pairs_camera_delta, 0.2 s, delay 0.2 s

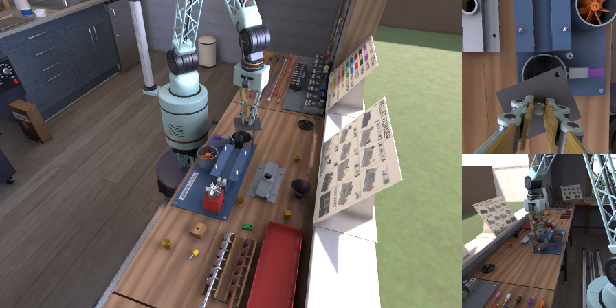R 74 -157 1189, -2 74 68, -88 -33 33, 18. Base. Camera 823, 3 -75 -66

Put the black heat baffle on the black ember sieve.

position x=-23 y=+26 z=-23 rotation rx=-1.2 ry=+13.3 rz=+12.5 grip=-18 | base forward=+0 left=+0 turn_left=+0.0
